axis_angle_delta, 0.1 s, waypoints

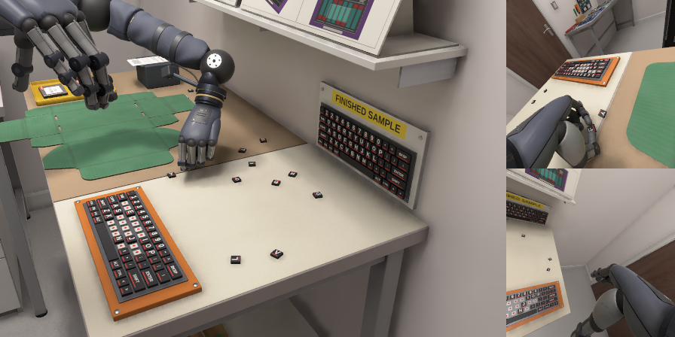R 517 35 313, 0 0 -100, 100 0 0, 96, tips 15 -12 123, 21 106 124, 4 106 125, -13 107 122, -28 104 102. L 475 409 12, -14 -2 -99, -14 99 0, 4, tips 18 -32 106, 19 -59 108, 7 -43 72, -10 -40 64, -21 -39 57. Base. Camera 891 -382 485, -29 83 -47, 95 32 0

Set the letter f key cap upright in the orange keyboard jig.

right position: -0.1 -0.1 0.0; rotation: 0.42 -0.83 0.36 0.1
left position: -0.5 -5.9 2.9; rotation: 0.00 0.00 1.00 9.8; gripper: 0.0; thumb: 0.0 -0.2 -0.1; index: 0.0 0.4 -0.2; middle: 0.0 0.0 -0.3; ring: 0.0 0.0 -0.3; little: 0.1 -0.1 -0.2
base: 0.0 0.0 0.0
